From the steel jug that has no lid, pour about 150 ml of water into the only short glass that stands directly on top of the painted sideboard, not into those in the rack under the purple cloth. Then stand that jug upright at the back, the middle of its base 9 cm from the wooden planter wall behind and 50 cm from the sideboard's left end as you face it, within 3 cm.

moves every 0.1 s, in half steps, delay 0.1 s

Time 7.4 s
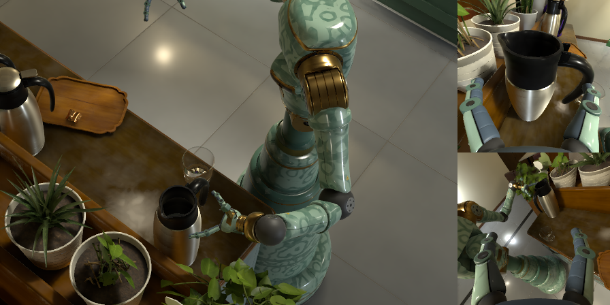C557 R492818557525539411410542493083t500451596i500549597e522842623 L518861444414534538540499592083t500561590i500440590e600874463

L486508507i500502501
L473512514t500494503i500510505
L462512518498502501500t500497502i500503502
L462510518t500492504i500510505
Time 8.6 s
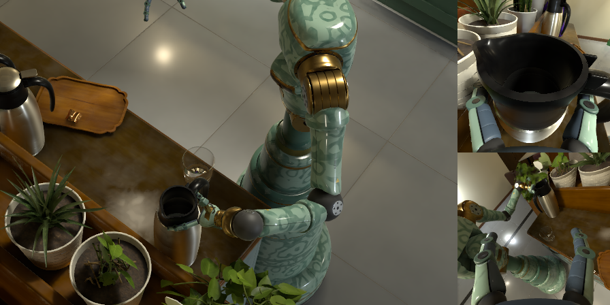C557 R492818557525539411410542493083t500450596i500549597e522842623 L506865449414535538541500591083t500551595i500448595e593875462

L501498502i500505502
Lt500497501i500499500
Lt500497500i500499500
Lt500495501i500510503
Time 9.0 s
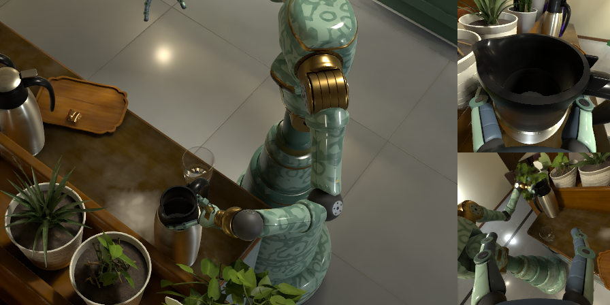C557 R492818557525539411410542493083t500451596i500549597e522842623 L506865449414535538541500591083t500549596i500448595e593875462

Lt500483504i500533505
Lt500469503i500552499
Lt500465502i500553495
Lt500462500i500554493
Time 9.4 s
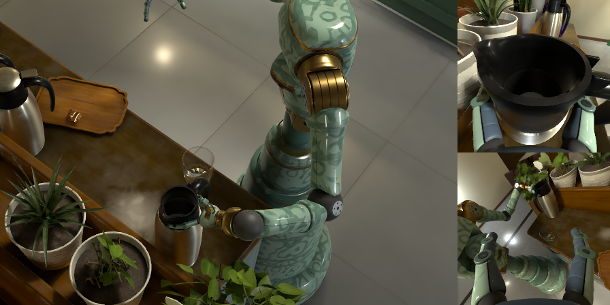C557 R492818557525539411410542493083t500451596i500549597e522842623 L506865449414534538541500591082t500547597i500454597e593875462

Lt500462499
hold
hold
hold
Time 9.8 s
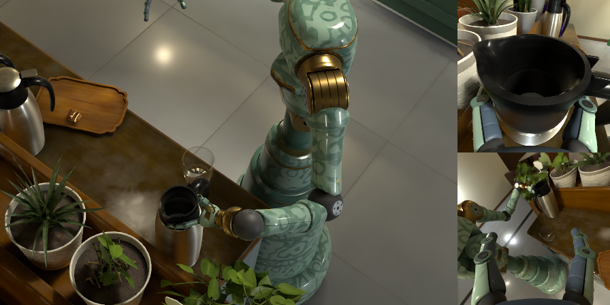C557 R492818557525539411410542493083t500451596i500549597e522842623 L506865449414534538541500591082t500546596i500453597e593875462

L501490502
L501478502
L505456502
L516436503501504502500
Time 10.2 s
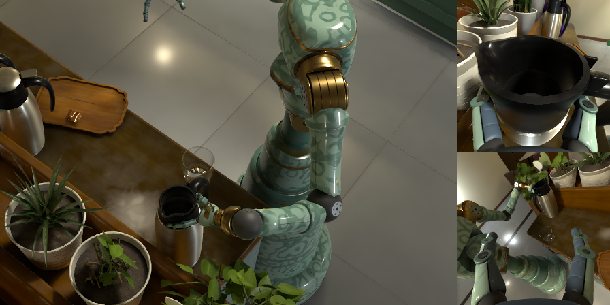C557 R492819557525539411410542493083t500451596i500549597e522842623 L506861449415535539541500591082t500546597i500453597e593874460

L537436508504514499500
L556442510508524497500
L561458510511530494500
L557476512512530492500
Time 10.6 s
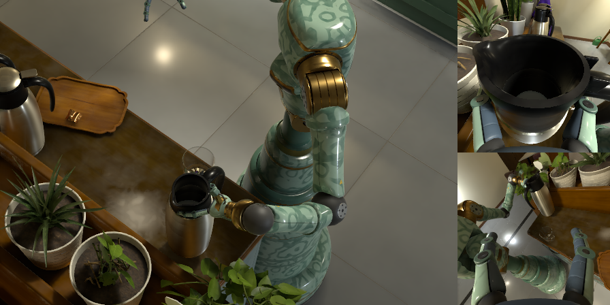C557 R492818557525539411410542493083t500450596i500549597e522842624 L516851451422534553555495584082t500546597i500453597e595870456

L551486512511530490500
L544488512513530489500
L537490515512530487500
L531492517514530485500
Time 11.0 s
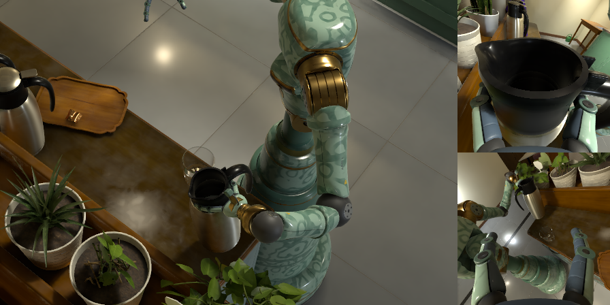C557 R492818557525539411410542493083t500451596i500549597e522842624 L525849453439534571571483569082t500545597i500453597e597867454

L527492518514528485500
L524492519513528483500
L520494521512528481500e503472478
L519496523512526479500e504468475
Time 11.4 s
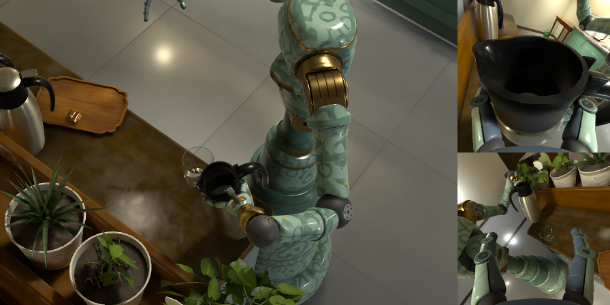C557 R492818557525539411410542493083t500450596i500549597e522842624 L530849458459533585581469550082t500545597i500452596e596863451

L516498526512526479500e500466477
L512500530511528477500e498464475
L509502533510526475500e490468478
L506504536510526473500e484478484
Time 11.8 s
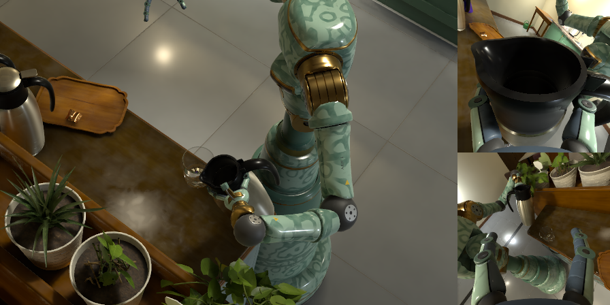C557 R492818557525539411410542493083t500451596i500549597e522842624 L533851464482530594583454531082t500543597i500451595e596857446

L504504541508526474500t500467499i500556495e478480486
L503508545506526475500e479472482
L504512547505526473500e478466480
L503514550505526471500e469476485
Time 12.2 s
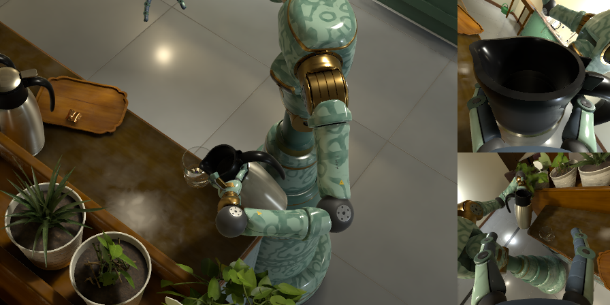C557 R492818557525539411410542493083t500450596i500549597e522842624 L533854473505527596579440512082t500542598i500449595e593853443

L501516552502524470500
L501520557500524470500
L502522559500522468500t500470499i500558495
L502524559499522466500
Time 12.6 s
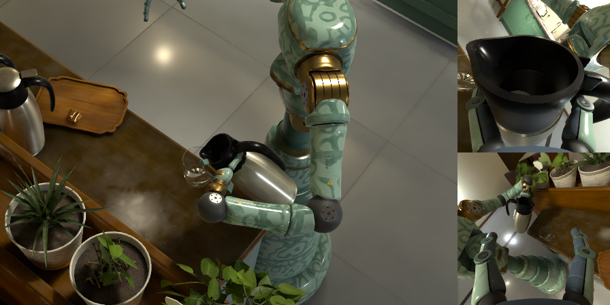C557 R492818557525539411410542493083t500450596i500549597e522842624 L533859485527523593568427498082t500540598i500448594e585854444

L501530557498520465500
L500534553496518463500t500473499i500560496
L501540544495514461500
L500542536495508461500i500562495
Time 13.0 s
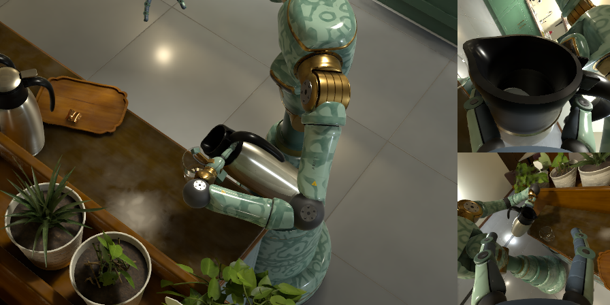C557 R492818557525539411410542493083t500451596i500549597e522842624 L533867495544517588551414491082t500539599i500447593e577862450

L501540521494506464500
L503536509493502467500e484506508
L503528503493500468500e487496500
L503520501495500474500t500475499i500564495e487496500
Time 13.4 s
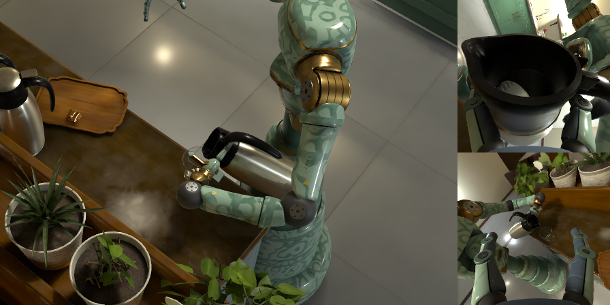C557 R492818557525539411410542493083t500450596i500549597e522842624 L533876498548511587534406493082t500538599i500446593e574864452

L502512499495500480500
L503506501496500482500
L503500501t500476498i500566494
hold
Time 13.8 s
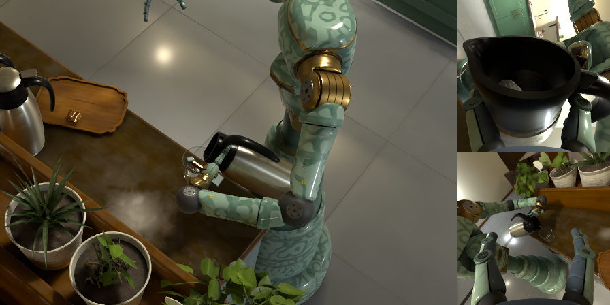C557 R492818557525539411410542493083t500450596i500549597e522842624 L533879498549509587529404494082t500538599i500446593e574864452

hold
hold
Lt500477499i500567493
hold
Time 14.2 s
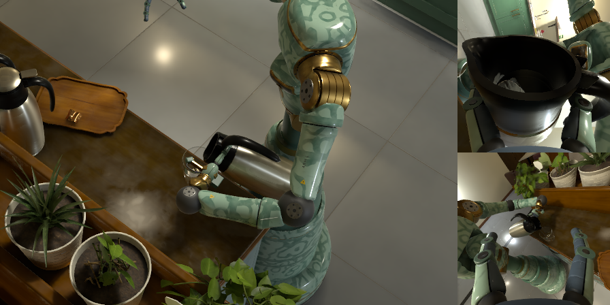C557 R492818557525539411410542493083t500450596i500549597e522842624 L533879498549509587529404494082t500538599i500446593e574864452

Li500568492
hold
hold
Lt500478499i500569491
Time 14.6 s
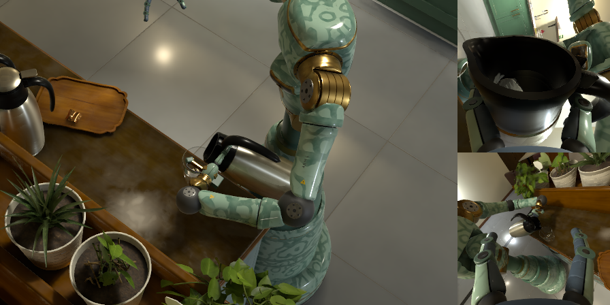C557 R492818557525539411410542493083t500450596i500549597e522842624 L533879498549509587529404494082t500538599i500446593e574864452

hold
hold
Li500570490
hold
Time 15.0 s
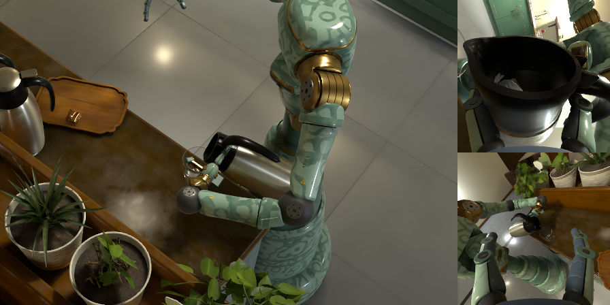C557 R492818557525539411410542493083t500451596i500549597e522842624 L533879498549509587529404494082t500539599i500446593e574864452

hold
hold
hold
L501494504495500487500
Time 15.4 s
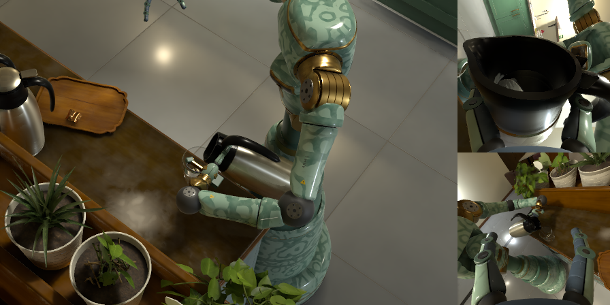C557 R492818557525539411410542493083t500450596i500549597e522842624 L533879498549509587529404494082t500539599i500446593e574864452

L499494504496500482500
L498498505495500480500
L496500506495500480500
L496502508495500480500
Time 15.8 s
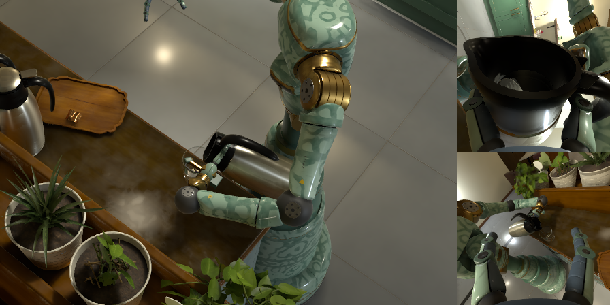C557 R492818557525539411410542493083t500451596i500549597e522842624 L532880499549507587523403495082t500539599i500446593e572865453

L498502507495500479500
L499500504495500479500
L499496503495500480500
L499494503495500480500
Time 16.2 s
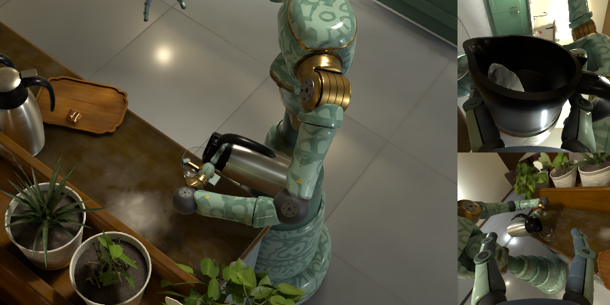C557 R492818557525539411410542493083t500450596i500549597e522842624 L531881499550505587516401496082t500539599i500446593e571866454

L499494503496500482500
L499494503496500482500
L499494503497500484500
L501496502497500486500
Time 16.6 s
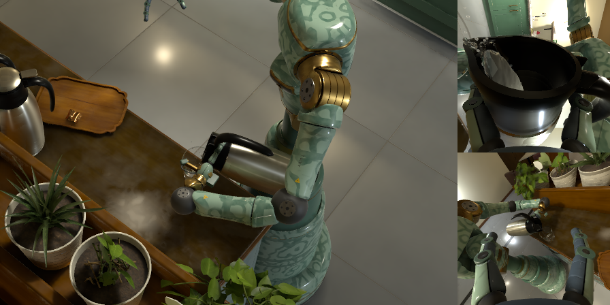C557 R492818557525539411410542493083t500450596i500549597e522842624 L530880500550503586511401497082t500539599i500446593e570866455

L501496502495500485500
L503494501494500483500
hold
hold
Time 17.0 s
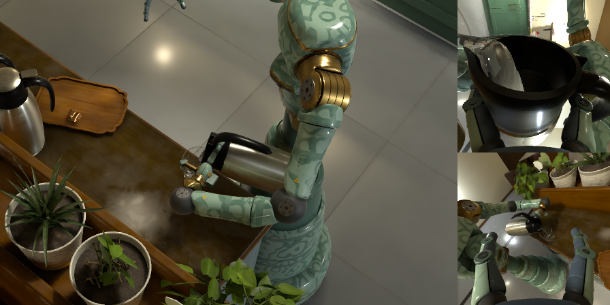C557 R492818557525539411410542493083t500450596i500549597e522842624 L530880500550502586507400498082t500539599i500446593e570866455

L503494501496500489500
hold
hold
L503496503498500488500
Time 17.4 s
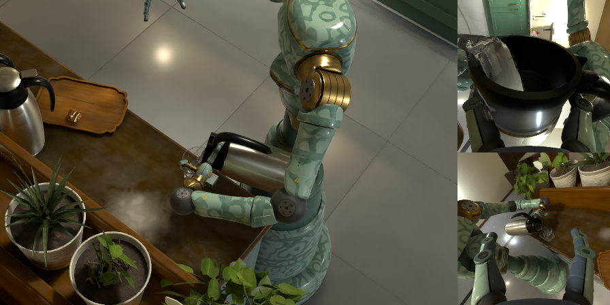C557 R492818557525539411410542493083t500450596i500549597e522842624 L530880500550502586506400499082t500539599i500446593e570866455

hold
L503494501
hold
hold
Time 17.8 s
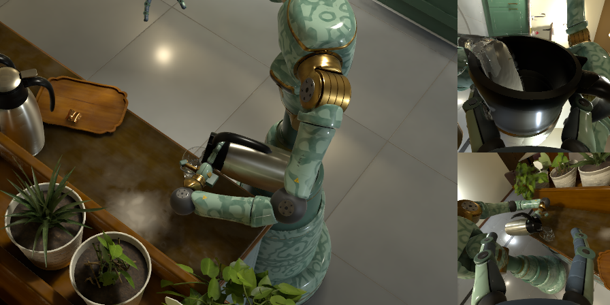C557 R492818557525539411410542493083t500450596i500549597e522842624 L530880500550502586506400499082t500539599i500446593e570866455

hold
hold
hold
hold
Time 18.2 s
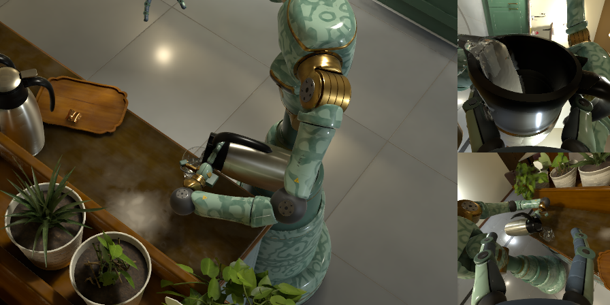C557 R492818557525539411410542493083t500451596i500549597e522842624 L530880500550502586506400499082t500539599i500446593e570866455

hold
hold
hold
hold
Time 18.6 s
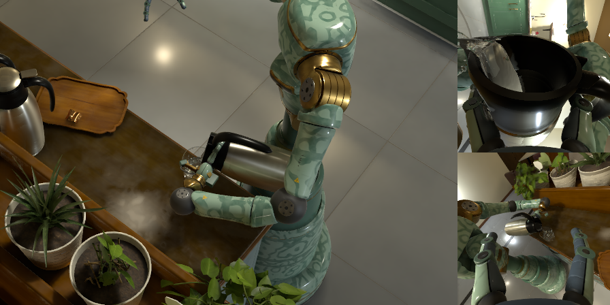C557 R492818557525539411410542493083t500451596i500549597e522842624 L530880500550502586505400499082t500539599i500446593e570866455

hold
hold
hold
hold
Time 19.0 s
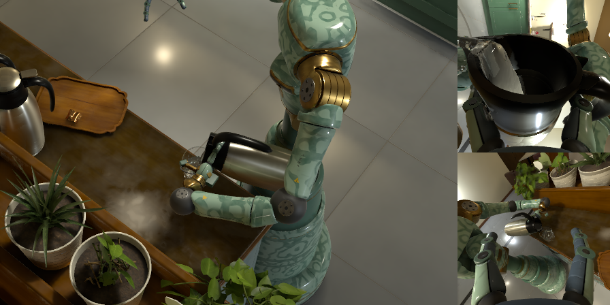C557 R492818557525539411410542493083t500450596i500549597e522842624 L530880500550502586505400499082t500539599i500446593e570866455

hold
hold
hold
hold
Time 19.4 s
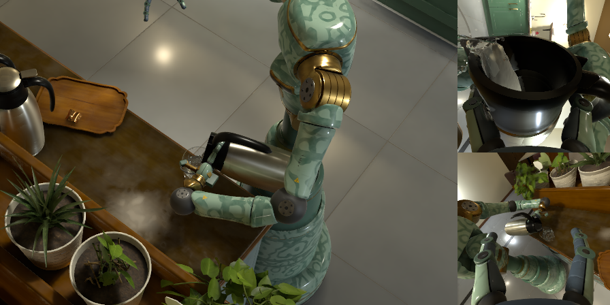C557 R492818557525539411410542493083t500450596i500549597e522842624 L530880500550502586505400499082t500539599i500446593e570866455

hold
hold
L503496503497500492500
L507496502498500501500
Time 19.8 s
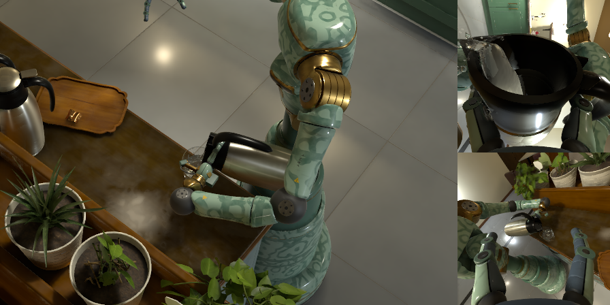C557 R492818557525539411410542493083t500450596i500549597e522842624 L530880500550502586506400499082t500539599i500446593e570866455

L510494499501500508500
L511488496501500510500
L513484495501500510500
L513486495501500508500
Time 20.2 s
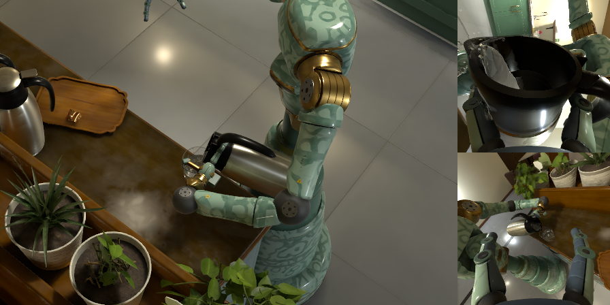C557 R492818557525539411410542493083t500451596i500549597e522842624 L532879499550507586519402497082t500539599i500446593e572865453

L509492497501500504500
L506496498501500502500
L506498500499500498500
L504496501498500494500
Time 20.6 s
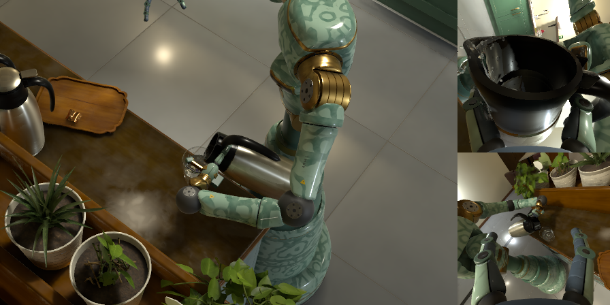C557 R492818557525539411410542493083t500451596i500549597e522842623 L533879498549509587528404494082t500539599i500446593e574864452

hold
hold
hold
hold
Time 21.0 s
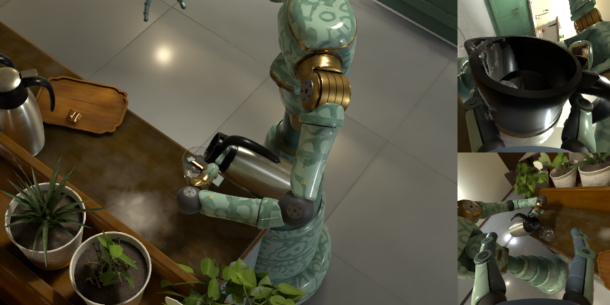C557 R492818557525539411410542493083t500450596i500549597e522842623 L533879498549509587528404494082t500539599i500446593e574864452

hold
L503496501
hold
L503496503
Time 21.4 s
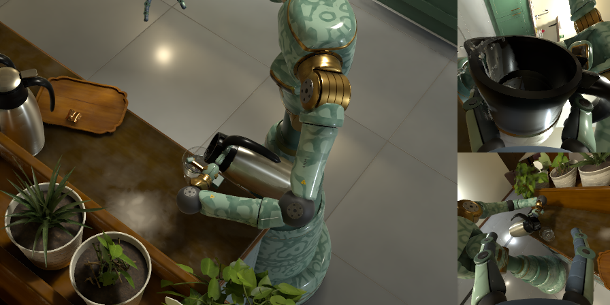C557 R492818557525539411410542493083t500450596i500549597e522842624 L533879498549509587528404494082t500539599i500446593e574864452

hold
hold
hold
hold
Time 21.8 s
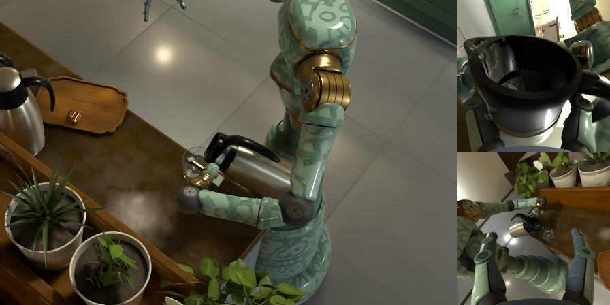C557 R492818557525539411410542493083t500450596i500549597e522842624 L533879498549509587528404494082t500539599i500446593e574864452

hold
hold
hold
hold
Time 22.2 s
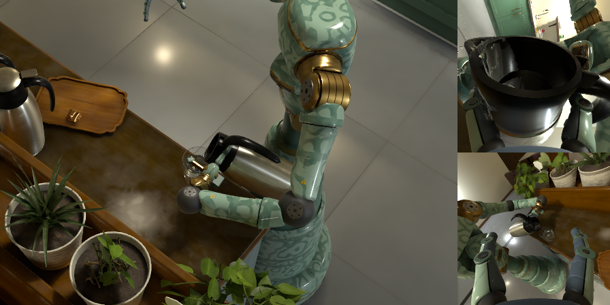C557 R492818557525539411410542493083t500450596i500549597e522842624 L533879498549509587528404494082t500539599i500446593e574864452

hold
hold
hold
hold
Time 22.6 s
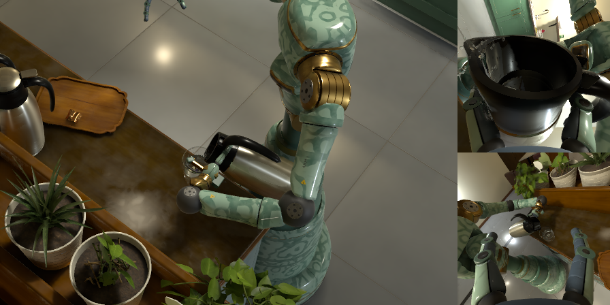C557 R492818557525539411410542493083t500451596i500549597e522842624 L533879498549509587528404494082t500539599i500446593e574864452

hold
hold
hold
hold
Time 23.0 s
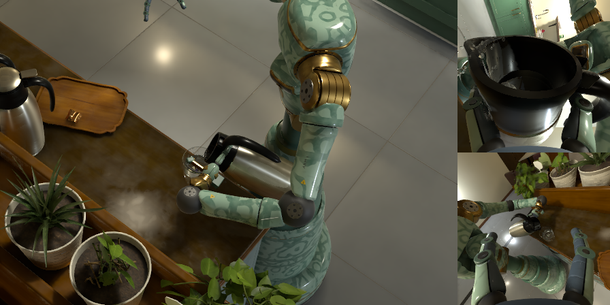C557 R492818557525539411410542493083t500451596i500549597e522842624 L533879498549509587528404494082t500539599i500446593e574864452

hold
hold
hold
hold
